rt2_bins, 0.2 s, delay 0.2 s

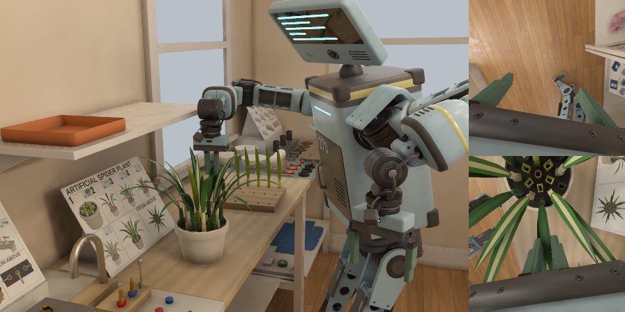R 444 -147 256, 0 -1 -100, 95 -31 1, 15. L 137 523 227, -1 2 -100, 63 -78 -2, 110. Base. Camera 517 1375 686, -9 -97 -24, -99 10 -2

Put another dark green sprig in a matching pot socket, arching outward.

0 128 128 128 128 130 128 194 128 128 128 128 128 128 0 128 128 128
